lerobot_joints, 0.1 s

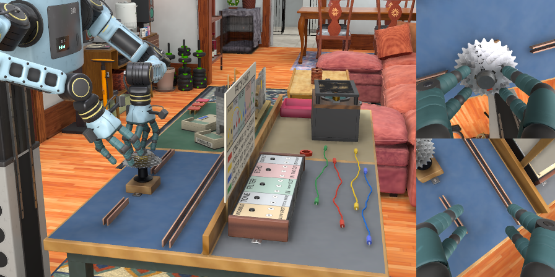R joints 49 94 -80 139 -121 37 -95, 374 -242 1008, 41 34 -85, 83 -54 18, 61, tips 19 -39 131, 19 39 131, -19 39 131, -19 -38 131. L joints 48 21 -79 111 -129 98 -24, 328 9 948, -1 0 -100, -30 -96 0, 43, tips 19 31 131, 19 -29 131, -19 -29 131, -19 29 131. Torso joints 827. Base. Camera 899 -1581 1482, -22 93 -29, 97 23 -1
{"right_j1.pos": 49.4, "right_j2.pos": 93.7, "right_j3.pos": -80.2, "right_j4.pos": 138.7, "right_j5.pos": -121.1, "right_j6.pos": 36.8, "right_j7.pos": -94.9, "right_grip.pos": 55, "right_thumb_x.pos": 18.6, "right_thumb_y.pos": -38.6, "right_thumb_z.pos": 131.1, "right_index_x.pos": 18.6, "right_index_y.pos": 38.6, "right_index_z.pos": 131.4, "right_middle_x.pos": -18.6, "right_middle_y.pos": 38.6, "right_middle_z.pos": 131.2, "right_ring_x.pos": -18.6, "right_ring_y.pos": -37.9, "right_ring_z.pos": 131.2, "left_j1.pos": 47.7, "left_j2.pos": 21.1, "left_j3.pos": -79.1, "left_j4.pos": 111.0, "left_j5.pos": -128.6, "left_j6.pos": 97.7, "left_j7.pos": -23.9, "left_grip.pos": 39, "left_thumb_x.pos": 18.7, "left_thumb_y.pos": 30.6, "left_thumb_z.pos": 130.8, "left_index_x.pos": 18.6, "left_index_y.pos": -29.0, "left_index_z.pos": 131.1, "left_middle_x.pos": -18.6, "left_middle_y.pos": -29.2, "left_middle_z.pos": 131.1, "left_ring_x.pos": -18.6, "left_ring_y.pos": 29.0, "left_ring_z.pos": 131.1, "t1.pos": 826.8, "forward.pos": 0.0, "left.pos": 0.0, "turn_left.pos": 0.0}

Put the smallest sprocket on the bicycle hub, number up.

{"right_j1.pos": 49.4, "right_j2.pos": 93.6, "right_j3.pos": -80.2, "right_j4.pos": 138.7, "right_j5.pos": -121.2, "right_j6.pos": 36.9, "right_j7.pos": -94.8, "right_grip.pos": 55, "right_thumb_x.pos": 19.0, "right_thumb_y.pos": -39.2, "right_thumb_z.pos": 131.1, "right_index_x.pos": 18.6, "right_index_y.pos": 38.6, "right_index_z.pos": 131.5, "right_middle_x.pos": -18.6, "right_middle_y.pos": 38.5, "right_middle_z.pos": 131.2, "right_ring_x.pos": -18.6, "right_ring_y.pos": -39.1, "right_ring_z.pos": 131.2, "left_j1.pos": 49.0, "left_j2.pos": 26.7, "left_j3.pos": -77.4, "left_j4.pos": 118.3, "left_j5.pos": -126.5, "left_j6.pos": 98.7, "left_j7.pos": -26.4, "left_grip.pos": 47, "left_thumb_x.pos": 18.4, "left_thumb_y.pos": 34.7, "left_thumb_z.pos": 131.2, "left_index_x.pos": 18.6, "left_index_y.pos": -34.9, "left_index_z.pos": 131.6, "left_middle_x.pos": -18.6, "left_middle_y.pos": -34.8, "left_middle_z.pos": 131.5, "left_ring_x.pos": -18.6, "left_ring_y.pos": 34.6, "left_ring_z.pos": 131.6, "t1.pos": 826.8, "forward.pos": 0.0, "left.pos": 0.0, "turn_left.pos": 0.0}
